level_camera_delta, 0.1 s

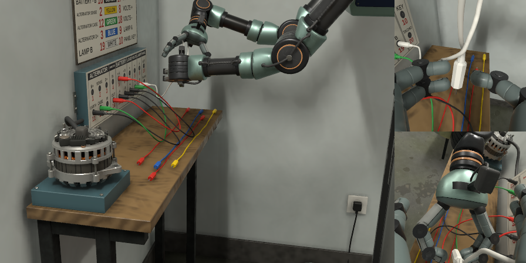R -26 235 1520, -18 58 -79, -93 -37 -6, 126, tips 0 -75 145, 12 75 146, -12 73 147. L -42 305 1590, 1 29 96, 100 2 -2, 22, tips 0 20 129, 12 -19 131, -12 -19 130. Base. Camera 501, 0 30 95, 100 -1 0

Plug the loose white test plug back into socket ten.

R500500500t500500500i500499500m500500500 L501493501500500500501t500500500i500500500m500500500 B500500500
